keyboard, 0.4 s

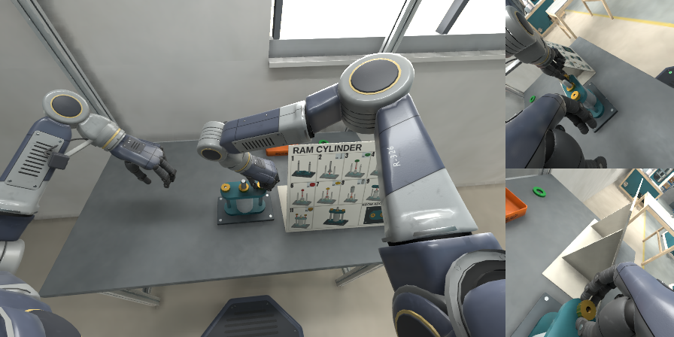R 27 495 349, 0 100 0, 99 0 16, 20, tips 16 30 124, 24 65 125, 6 65 126, -10 40 63, -21 39 57. L -262 431 315, 0 100 0, -100 0 8, 40, tips 15 -20 124, 23 -74 126, 6 -74 125, -10 -40 66, -21 -39 60. Base. Head -5 50. Camera 646, 0 77 64, 100 0 0

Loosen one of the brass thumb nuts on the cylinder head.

R> d1 s1 q50 x15 thumb 0 5 -2 index 0 -3 -1 middle -1 -4 -2 ring 0 0 -5 little 0 0 -3
